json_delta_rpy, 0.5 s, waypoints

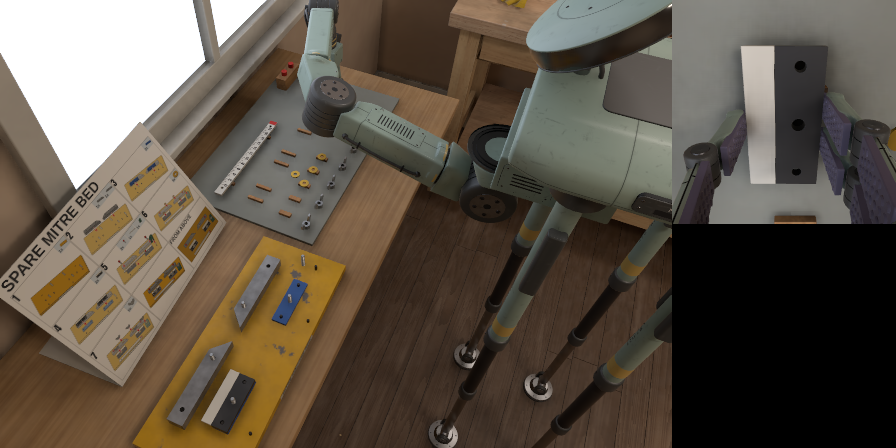R 735 -318 37, 0 0 -100, -100 2 0, 51. Base. Camera 221 795 1007, 24 -57 -79, -92 -40 1

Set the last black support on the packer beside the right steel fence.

{"arm": {"position": {"x": -19.4, "y": 61.8, "z": 52.2}, "rotation": {"roll": 0.0, "pitch": -0.5, "yaw": 0.5}, "grip": 0.35}, "base": {"forward": -0.5, "left": -0.3, "turn_left": 0.0}}
